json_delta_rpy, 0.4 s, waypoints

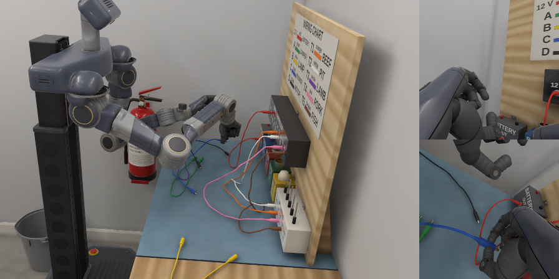R 534 96 113, 0 -1 -100, 31 95 -1, 0, tips 18 36 105, 19 56 108, 7 45 62, -10 42 56, -22 41 51. L 507 195 218, 94 7 -34, -20 -70 -69, 11, tips 17 -28 107, 18 -66 108, 6 -44 74, -10 -40 66, -22 -40 59. Base. Camera 465 -1362 786, 0 91 -41, 100 3 7

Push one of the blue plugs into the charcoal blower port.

{"right": {"position": {"x": 22.9, "y": -36.9, "z": 42.7}, "rotation": {"roll": -0.9, "pitch": 0.7, "yaw": -3.7}, "thumb": {"thumb_x": 1.9, "thumb_y": 14.7, "thumb_z": -8.5}, "index": {"index_x": 3.3, "index_y": -15.2, "index_z": -9.7}, "middle": {"middle_x": 0.0, "middle_y": 0.0, "middle_z": -0.1}, "ring": {"ring_x": -0.5, "ring_y": -0.5, "ring_z": 0.5}, "little": {"little_x": 0.6, "little_y": -0.8, "little_z": 0.6}}, "left": {"position": {"x": -10.6, "y": -85.1, "z": -16.8}, "rotation": {"roll": -0.2, "pitch": 0.9, "yaw": -3.4}, "grip": 0.11, "thumb": {"thumb_x": 0.0, "thumb_y": -0.2, "thumb_z": 0.3}, "middle": {"middle_x": -0.1, "middle_y": 0.1, "middle_z": 0.6}, "ring": {"ring_x": 0.0, "ring_y": 0.0, "ring_z": 0.1}, "little": {"little_x": 0.2, "little_y": 0.0, "little_z": 0.1}}}
